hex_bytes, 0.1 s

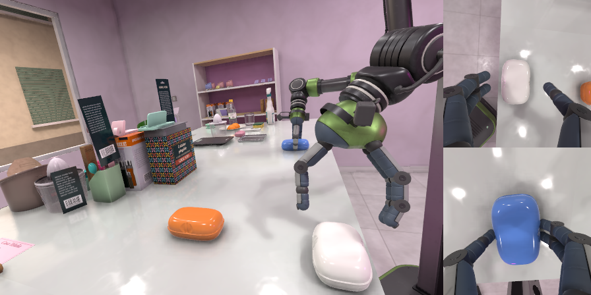R 289 242 913, -8 100 3, 36 0 93, 69, tips 0 -43 145, 12 43 147, -12 43 147. L 152 173 282, -25 90 -35, -91 -9 41, 88, tips 0 53 146, 12 -52 146, -12 -52 146. Camera 264, -3 23 97, 99 12 0

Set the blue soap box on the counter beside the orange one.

8038007DA8008008009658008257F38007DB8008007DB8008008008008008008004C8800800800800800800800800800
